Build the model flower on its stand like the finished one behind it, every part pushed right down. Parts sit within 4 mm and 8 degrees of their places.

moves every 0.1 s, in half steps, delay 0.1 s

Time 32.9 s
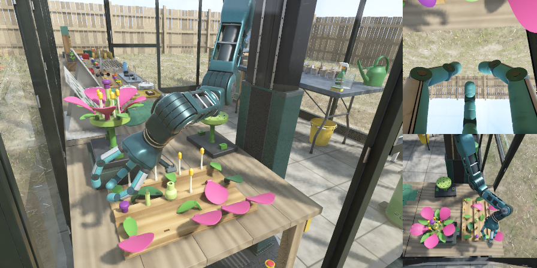C524 R449588362433569472501464407032t500476652i521512652m479512652e513543422

B476500500
B467500500
R507494505 B458500500
B450500500
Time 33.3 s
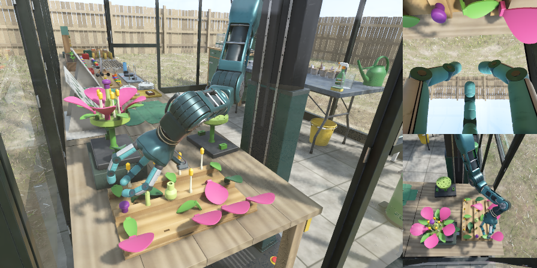C524 R458588368434570473501464407032t500476652i521512652m479512652e520543428

B444500499
B439500499
B434500499
B431500500
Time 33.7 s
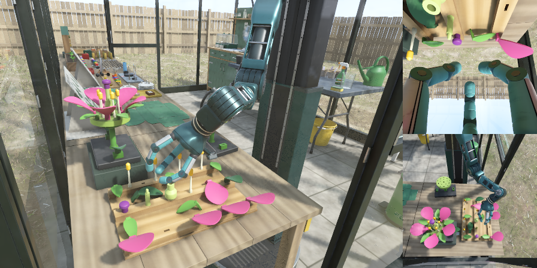C524 R475588380433569473501464407032t500476652i521512652m479512652e539543441

B429500500
B429500500
B429500499
B432500499
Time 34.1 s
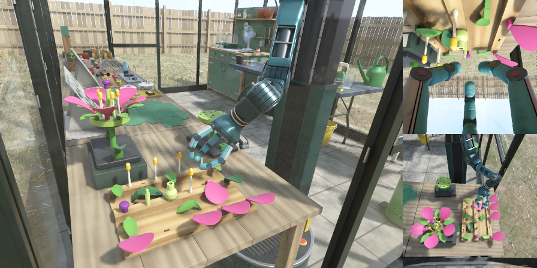C524 R503587399433569473501464407032t500476652i521512652m479512652e564543458

B435500500
B440500500
B446500500
B453500500
